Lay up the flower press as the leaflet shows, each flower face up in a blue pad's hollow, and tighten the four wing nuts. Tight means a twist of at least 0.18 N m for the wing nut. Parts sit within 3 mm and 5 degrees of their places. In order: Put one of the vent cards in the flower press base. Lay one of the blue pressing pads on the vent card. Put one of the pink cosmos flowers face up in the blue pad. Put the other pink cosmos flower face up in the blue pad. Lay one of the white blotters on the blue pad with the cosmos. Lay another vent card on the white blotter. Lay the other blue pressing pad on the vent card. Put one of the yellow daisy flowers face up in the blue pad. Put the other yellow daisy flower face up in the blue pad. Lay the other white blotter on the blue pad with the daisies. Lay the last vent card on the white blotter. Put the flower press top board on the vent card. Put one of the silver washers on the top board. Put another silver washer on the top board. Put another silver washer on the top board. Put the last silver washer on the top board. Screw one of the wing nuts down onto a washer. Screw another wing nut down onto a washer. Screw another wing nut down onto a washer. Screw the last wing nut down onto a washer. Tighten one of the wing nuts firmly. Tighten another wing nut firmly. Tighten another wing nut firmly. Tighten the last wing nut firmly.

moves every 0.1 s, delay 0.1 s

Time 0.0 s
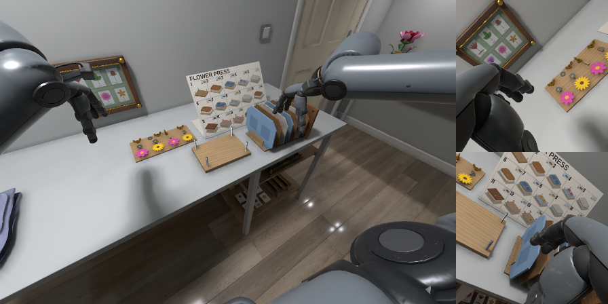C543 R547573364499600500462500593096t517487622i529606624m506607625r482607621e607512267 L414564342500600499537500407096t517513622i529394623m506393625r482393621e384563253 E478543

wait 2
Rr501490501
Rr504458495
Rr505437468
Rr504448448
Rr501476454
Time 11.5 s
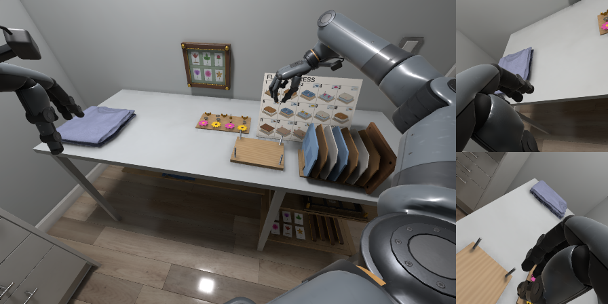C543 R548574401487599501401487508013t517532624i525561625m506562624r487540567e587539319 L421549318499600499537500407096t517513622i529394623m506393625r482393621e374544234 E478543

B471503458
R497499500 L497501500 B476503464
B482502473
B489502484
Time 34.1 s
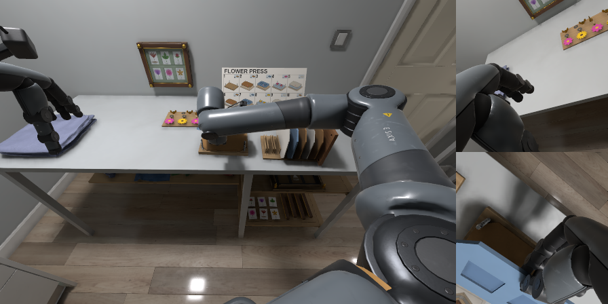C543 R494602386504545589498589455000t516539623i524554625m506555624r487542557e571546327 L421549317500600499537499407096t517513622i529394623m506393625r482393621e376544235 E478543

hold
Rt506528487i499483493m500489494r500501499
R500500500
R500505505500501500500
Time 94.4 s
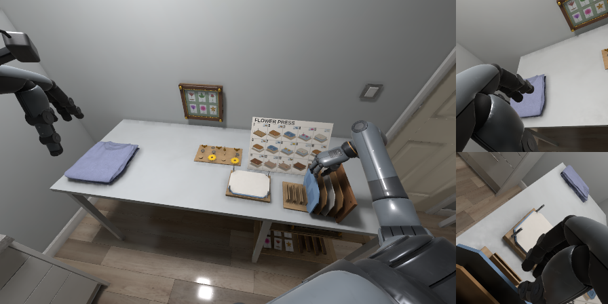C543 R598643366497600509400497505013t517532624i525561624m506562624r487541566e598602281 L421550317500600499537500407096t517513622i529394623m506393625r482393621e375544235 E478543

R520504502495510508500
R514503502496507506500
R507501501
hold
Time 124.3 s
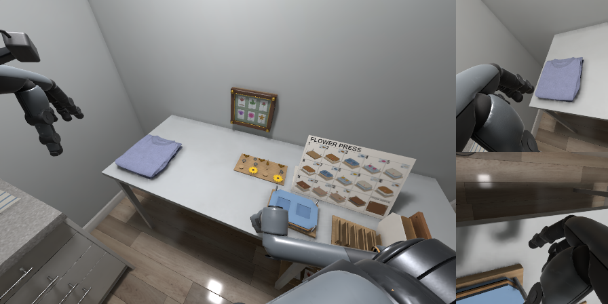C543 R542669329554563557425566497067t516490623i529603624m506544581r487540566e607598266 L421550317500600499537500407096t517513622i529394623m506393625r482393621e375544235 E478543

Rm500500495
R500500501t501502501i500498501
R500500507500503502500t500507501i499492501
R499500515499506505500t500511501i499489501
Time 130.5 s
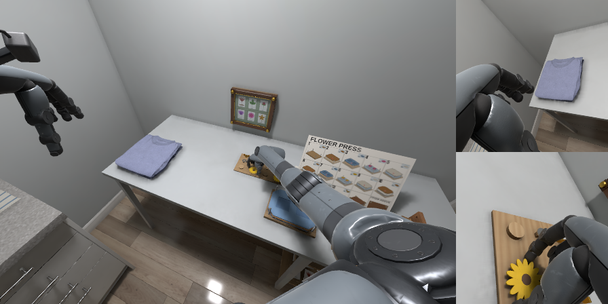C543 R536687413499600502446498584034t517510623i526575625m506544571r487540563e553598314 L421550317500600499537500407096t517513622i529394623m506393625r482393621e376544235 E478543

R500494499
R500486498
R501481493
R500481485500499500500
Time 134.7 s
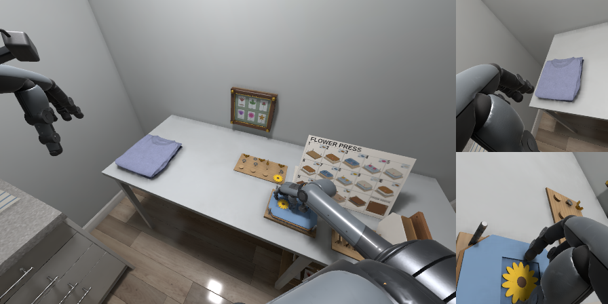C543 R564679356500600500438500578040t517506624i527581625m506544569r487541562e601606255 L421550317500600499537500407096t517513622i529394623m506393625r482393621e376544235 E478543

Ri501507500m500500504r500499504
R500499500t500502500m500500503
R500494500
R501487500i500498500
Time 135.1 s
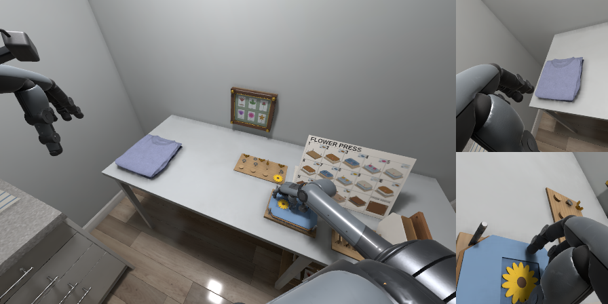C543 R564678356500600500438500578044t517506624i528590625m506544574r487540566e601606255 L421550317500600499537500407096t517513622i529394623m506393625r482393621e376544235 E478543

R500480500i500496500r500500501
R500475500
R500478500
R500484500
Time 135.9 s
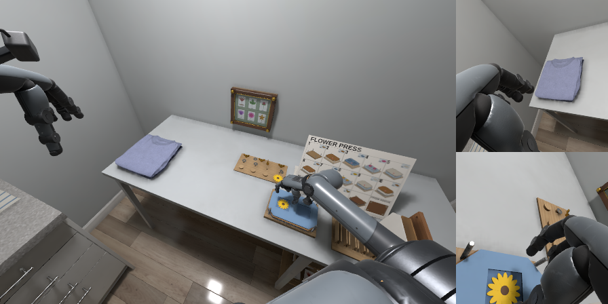C543 R564666356500600500438500578042t517506624i527586625m506544574r487540567e605603254 L421550317500600499537500407096t517513622i529394623m506393625r482393621e376544235 E478543

R502492518500504500500
R503490530500506500500
R504490540501507500500
R505492545501508500500
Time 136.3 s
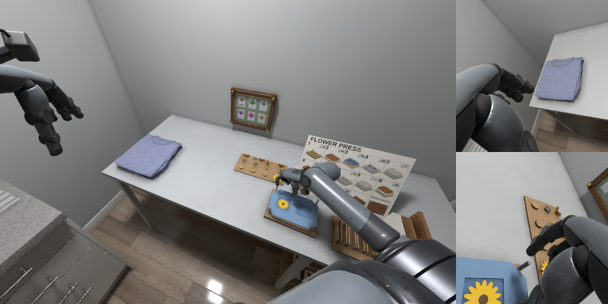C543 R565663366500600500444500583042t517506624i527586625m506544574r487540567e603604260 L421550317500600499537500407096t517513622i529394623m506393625r482393621e376544235 E478543

R505497546500508500500
R505505546500508500500
R505512544501508499500
R504521539501507499500
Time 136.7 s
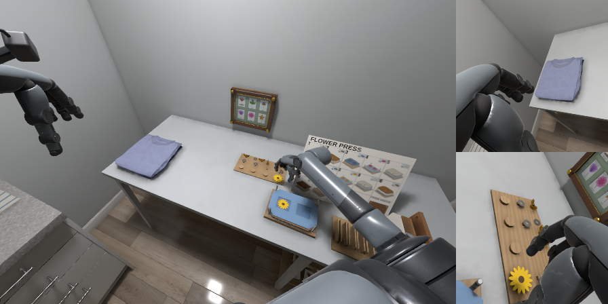C543 R568663386500600499454500589042t517507624i527586625m506544574r487540567e597605276 L421550317500600499537500407096t517513622i529394623m506393625r482393621e376544235 E478543

R503527532501506500500
R502526520501504500500
R501521508501502500500
R500512501
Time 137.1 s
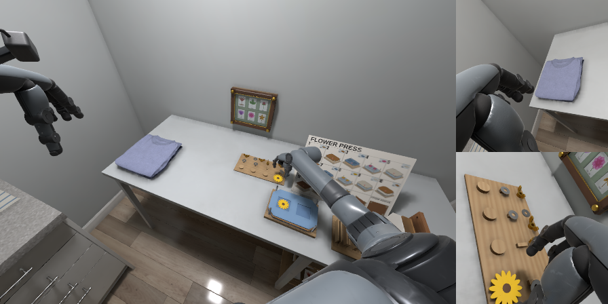C543 R569674398500600500461500592042t517507624i527586625m506544574r487540567e587606289 L421550317500600499537500407096t517513622i529394623m506393625r482393621e376544234 E478543

R500504499
hold
hold
R500510500
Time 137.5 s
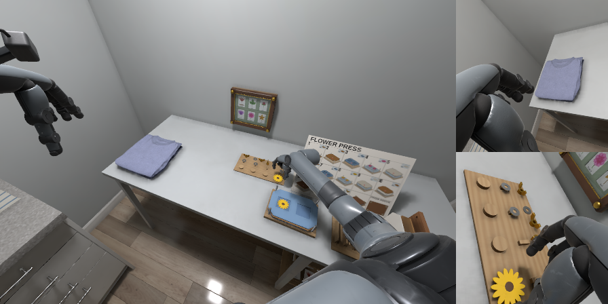C543 R569676398500600500461500592042t517507624i527586625m506544574r487540567e586607290 L421550317500600499537500407096t517513622i529394623m506393625r482393621e376544235 E478543

R500520499501500500500
R500521499502500501500
R500517499
R500514499501500500500
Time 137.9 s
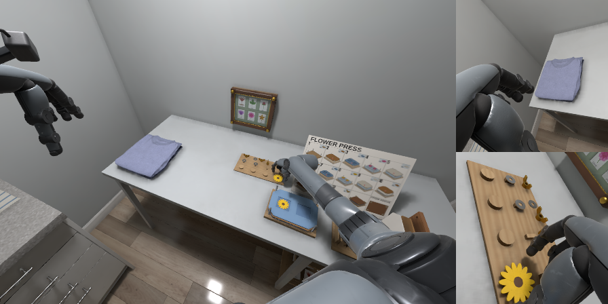C543 R569683398499600502461498592042t517507624i527586625m506544574r487540567e583608290 L421550317500600499537499407096t517513622i529394623m506393625r482393621e376544235 E478543

R500512500
R500507500
hold
hold
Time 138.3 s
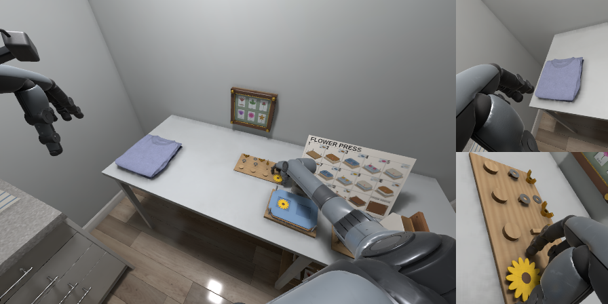C543 R569687398499600502461497592042t517506623i527586625m506544574r487540567e581609292 L421550317500600499537500407096t517513622i529394623m506393625r482393621e376544235 E478543

Rt500504500i499494500
hold
Ri499494500
Ri499495500
Rt500503500i499495500
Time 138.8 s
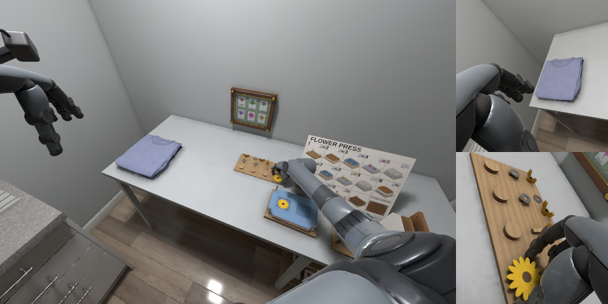C543 R569687398499600502461498592038t517508623i527580625m506544574r487540567e581609292 L421550317500600499537500407096t517513622i529394623m506393625r482393621e376544235 E478543

Rt500504500i499495500
Rt500504500i499496500
Rt501500500i500499500
Rt501504500i500497500m500500499r500500499
Rm500500497r500500497
Rt500505500i500496500
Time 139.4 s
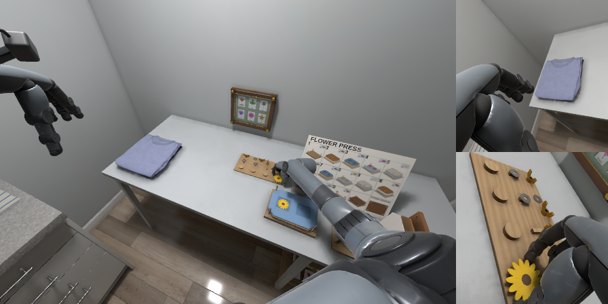C543 R569687398499600502461498592034t517509623i526575625m506544574r487540566e581609292 L421550317500600499537500407096t517513622i529394623m506393625r482393621e376544235 E478543

Rt500506500m500500497r500500497
Ri500496499m500500497
Rr500501498
Ri500496499
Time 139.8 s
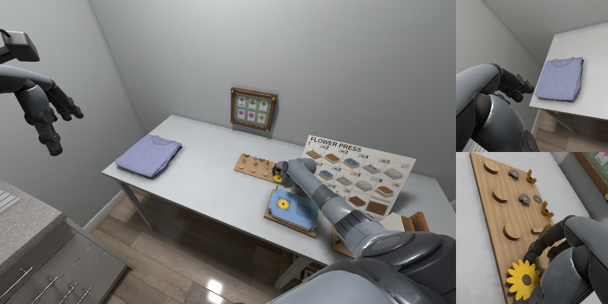C543 R569687398499600502461498592033t516509623i526575625m506544570r487540563e581609292 L421550317500600499537500407096t517513622i529394623m506393625r482393621e376544235 E478543

R501497500
R501490500
R502483497
R503480491
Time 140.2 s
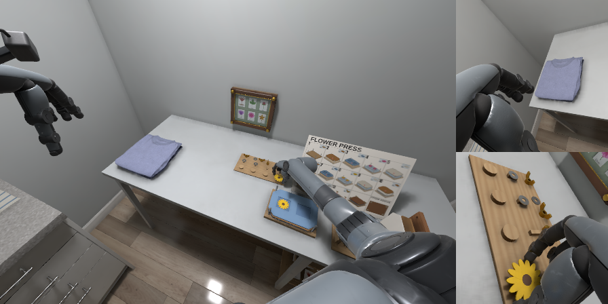C543 R569684397499600502461497592033t516510623i526575625m506544569r487541562e582609291 L421550317500600499537499407096t517513622i529394623m506393625r482393621e376544235 E478543

R506482480500501500500
R510484468
R513486460499501500500
R514487457
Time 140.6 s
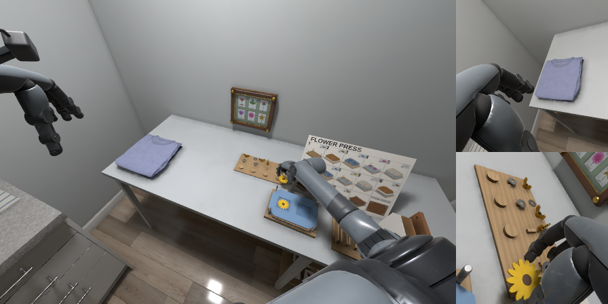C543 R573677387499600502462498593033t516510623i526575625m506544569r487541562e591609280 L421550317500600499537499407096t517513622i529394623m506393625r482393621e376544235 E478543

R514487456
R514487455499500500500
R515488455499501500500e514491456
R515488456499501500500
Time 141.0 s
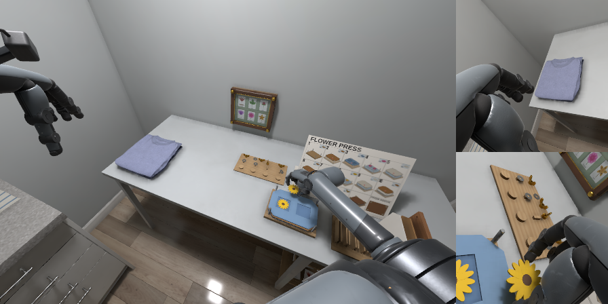C543 R579671367500600502463498593033t516510623i526575625m506544569r487541562e600607260 L421550317500600499537499407096t517513622i529394623m506393625r482393621e376544235 E478543

R514490457
R513495458499501500500
R510504467
R506515483499500500500
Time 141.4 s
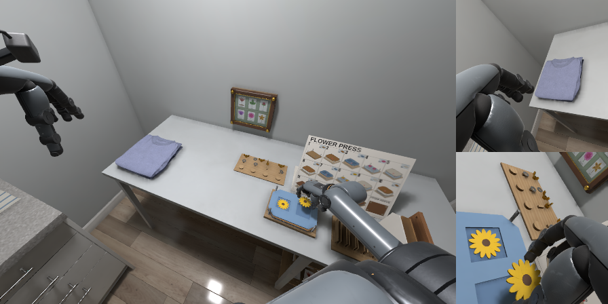C543 R585668349500600501465499594033t516510623i526575625m506544569r487541562e605602242 L421550317500600499537499407096t517513622i529394623m506393625r482393621e375544235 E478543

R502516495
R500509500
hold
hold
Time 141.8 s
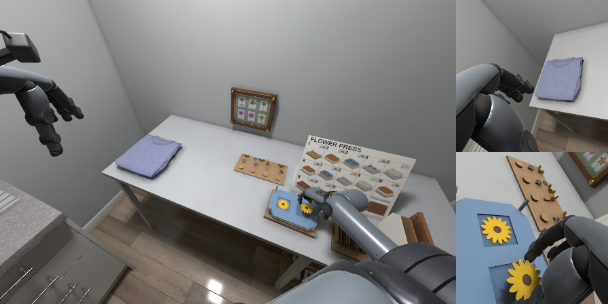C543 R586673346500600500465500594033t516510623i526575625m506544569r487541562e604601238 L421550317500600499537499407096t517513622i529394623m506393625r482393621e375544234 E478543

hold
hold
R499505501500501500500
R498511501
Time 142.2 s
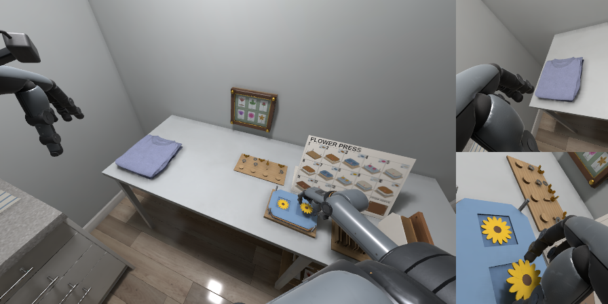C543 R586673346500600500465500594033t516510623i526575625m506544569r487541562e604601238 L421550317500600499537500407096t517513622i529394623m506393625r482393621e376544235 E478543

R498511501500501500500
R499509500
R499508500500501500500
R500507500
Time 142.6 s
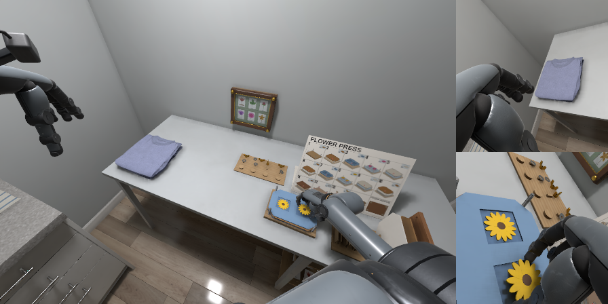C543 R585678346500600500466500594033t516510623i526575625m506544569r487541562e602604239 L421550317500600499537499407096t517513622i529394623m506393625r482393621e376544235 E478543

R500504500
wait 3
Rt501503500i500498500
Rt500499500i500499500
Ri500501500
Rt500498500i500502500
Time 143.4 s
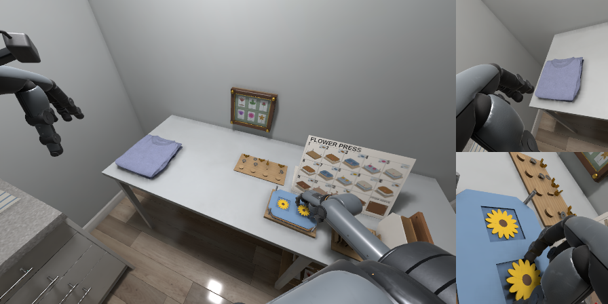C543 R585679346500600500467500594034t516509623i526575625m506544569r487541562e601605239 L421550317500600499537500407096t517513622i529394623m506393625r482393621e376544235 E478543

Rt500498500i500503500
Rt500497500i500503500
Rt500496500i501510500m500500502r500500502
Rt501498500i501511500m500500504r500499503
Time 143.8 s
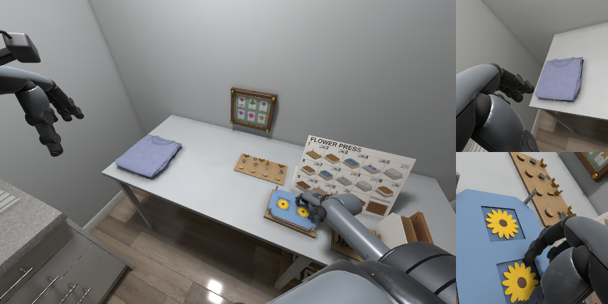C543 R585679346500600500467500594037t516507623i526577625m506544569r487541562e601605239 L421550317500600499537500407096t517513622i529394623m506393625r482393621e376544235 E478543

Rt501501500i501511500m500500504r500499504
Ri500504500m500500503
R500497500i500499500m500500502
R500491500i500497500
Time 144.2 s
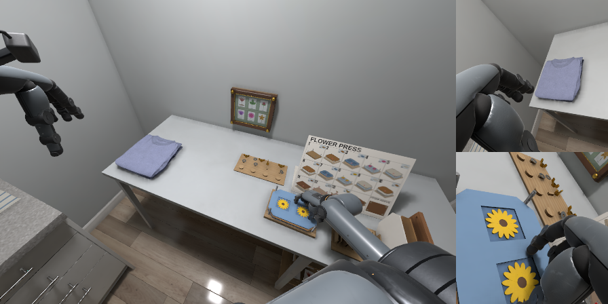C543 R585679346500600500467500594044t517506623i527589625m506544573r487540566e601605239 L421550317500600499537500407096t517513622i529394623m506393625r482393621e375544235 E478543

R500483500m500500501
R500476500
R500476499
R500481499
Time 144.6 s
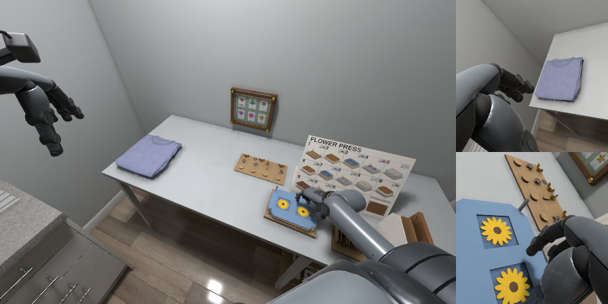C543 R585672346500600500467500594042t517507623i527587625m506544575r487540566e603602238 L421550317500600499537499407096t517513622i529394623m506393625r482393621e375544235 E478543

R499488500
hold
hold
hold
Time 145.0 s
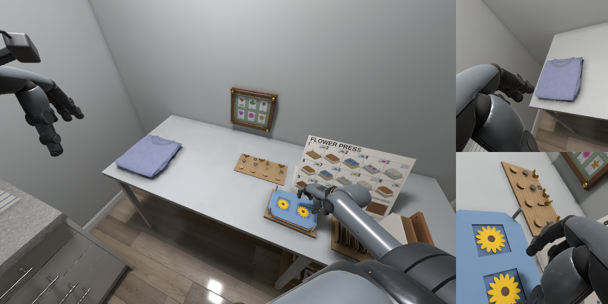C543 R585666346500600500467500594042t517507623i527586625m506544575r487540566e605600237 L421550317500600499537500407096t517513622i529394623m506393625r482393621e376544235 E478543

R508497499500498500500
R517493496500496500500
R527490493500495500500
R535487491499493500500e517475497
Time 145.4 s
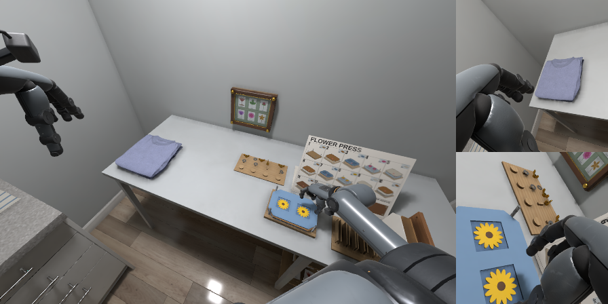C543 R589665346500600500464500593042t517507623i527586625m506544575r487540566e607597237 L421550317500600499537499407096t517513622i529394623m506393625r482393621e376544235 E478543

R538484491499492500500
R536484492500492500500
R529488494500494500500
R520492496500496500500
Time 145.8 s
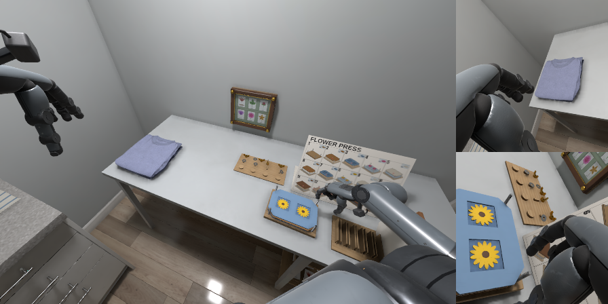C543 R604659342500600500454500589042t517507623i527586625m506544575r487540566e614586236 L421550317500600499537500407096t517513622i529394623m506393625r482393621e375544235 E478543

R510495498500497500500
hold
R500500500
hold
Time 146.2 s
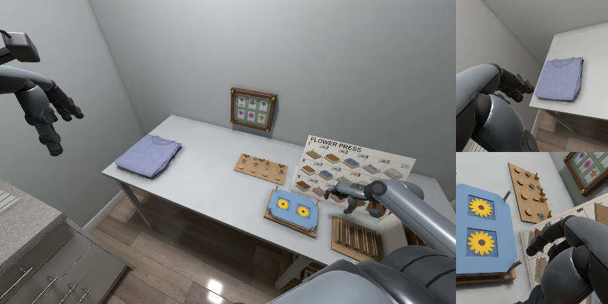C543 R610656341500600500450500586042t517507623i527586625m506544575r487540566e615584236 L421550317500600499537500407096t517513622i529394623m506393625r482393621e376544235 E478543

B499500500
B494500504
B483500511
B470499523
R501498496 L502497493 B458498537
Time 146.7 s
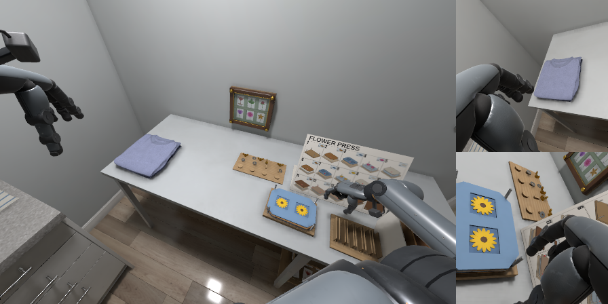C543 R610657340500600500450501586042t517507623i527586625m506544575r487540566e616584234 L421550317500600499537499407096t517513622i529394623m506393625r482393621e376544233 E478543

R500497495 B449497547
B442496549
B438495550
B436495548
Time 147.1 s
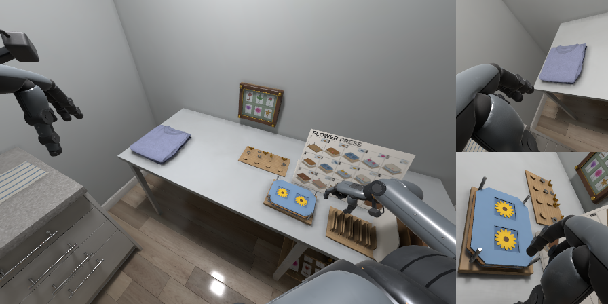C543 R610656341500600500450500586042t517507623i527586625m506544575r487540566e615584236 L420550317500600499537499407096t517513622i529394623m506393625r482393621e376544235 E478543

B438495544
B442495539
B448495533
B457496525
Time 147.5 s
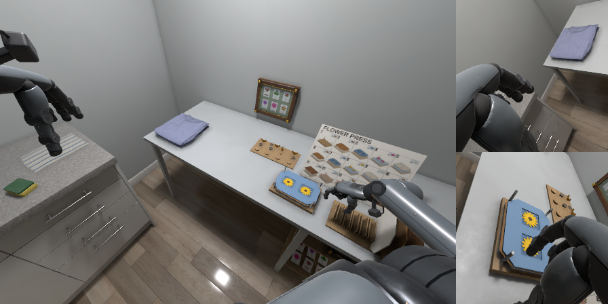C543 R609656341500600500450500586042t517507623i527586625m506544575r487540566e615584237 L420550317500600500537500407096t517513622i529394623m506393625r482393621e375544235 E478543

B469497516
R500502503 L500502506 B481497507
hold
hold
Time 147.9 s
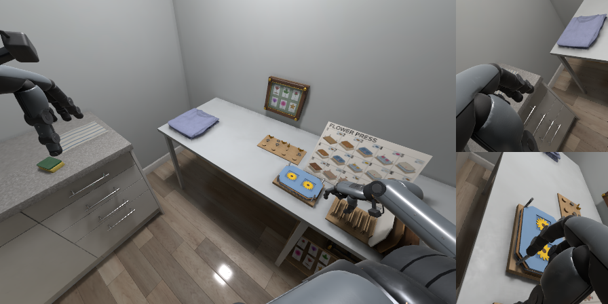C543 R609656341500600501450500586042t517507623i527586625m506544575r487540566e615584238 L421549317500600500537500407096t517513622i529394623m506393625r482393621e375544236 E478543

hold
hold
hold
hold
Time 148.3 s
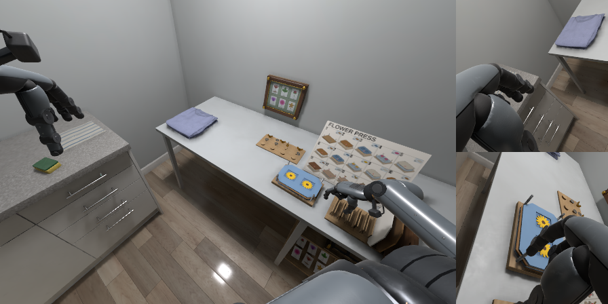C543 R610657340500600500450500586042t517507623i527586625m506544575r487540566e615584235 L421550317500600499537499407096t517513622i529394623m506393625r482393621e376544234 E478543

hold
hold
hold
R500500500
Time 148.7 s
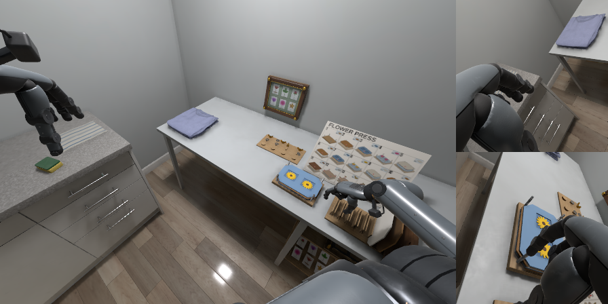C543 R610657341500600500450500586042t517507623i527586625m506544575r487540566e615584236 L421550317500600499537500407096t517513622i529394623m506393625r482393621e375544235 E478543

B500500500 E497500
E480500
E451501
E417502
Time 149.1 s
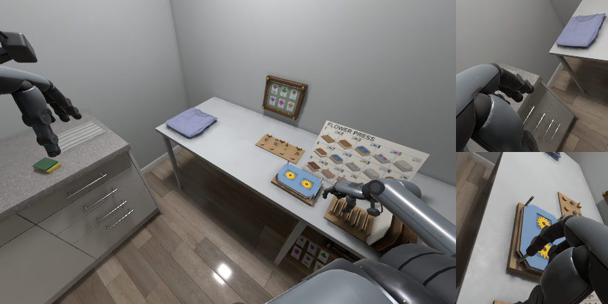C543 R607657343500600500448500585042t517507623i527586625m506544575r487540566e615584238 L419550316500600499539500408096t517513622i529394623m506393625r482393621e375544232 E477543

E389503
E375503
E377503
E395502
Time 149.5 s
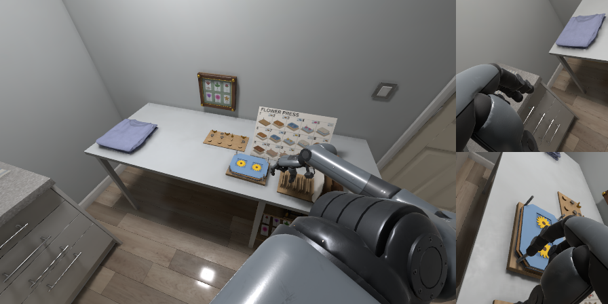C543 R551656377500600500418500557042t517507623i527586625m506544575r487540566e601584284 L390550275500600499573499432096t517513622i529394623m506393625r482393621e385544181 E453544

E427502
hold
hold
hold
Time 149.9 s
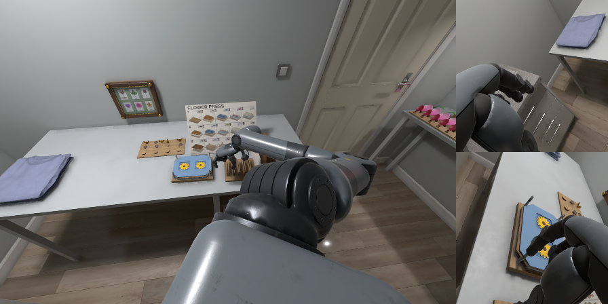C544 R494656385500600500403500523042t517507623i527586625m506544575r487540566e574584317 L381549232500600499593500464096t517513622i529394623m506393625r482393621e410544142 E431544

hold
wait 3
Rt500499500i500501500m500500501
Rt500495501i501506501m500501512
Rt500488500i501513500m500510531
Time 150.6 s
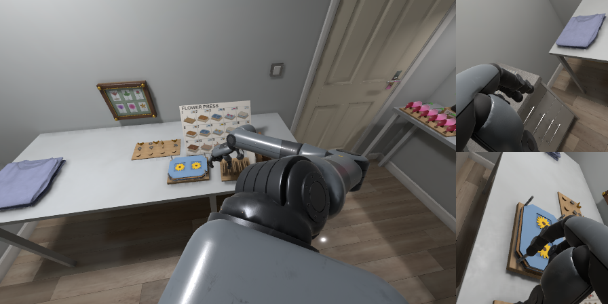C544 R491656385500600500402500521043t517506623i527587625m506544576r487540566e572584319 L381549229500600499594500465096t517513622i529394623m506393625r482393621e412544141 E430545

Rt500484499i501514500m500538546
Rt500486498i501513498m500560536
Rm500553517
Rm500527501
